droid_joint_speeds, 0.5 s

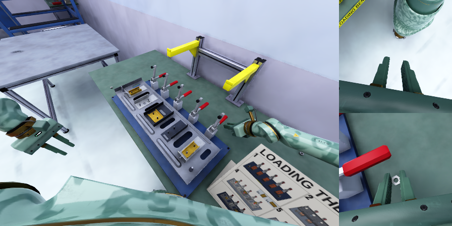R joints 62 61 -88 104 -140 35 15, 510 -245 59, 52 37 -77, 59 -81 1, 16. L joints 87 113 -101 125 -101 86 -118, 222 433 159, -7 -35 -93, -99 17 0, 24. Torso joints 358. Base. Head 10 52. Camera 133 13 588, 61 11 -79, 17 -98 0

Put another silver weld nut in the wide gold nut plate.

[0.46, 0.32, 0.05, 0.47, 0.80, 0.41, -0.82, 1.00, 0.00, 0.00, 0.00, 0.00, 0.00, 0.00, 0.00, 0.78, 0.000, 0.000, 0.000, 0.000, 0.00, 0.00]
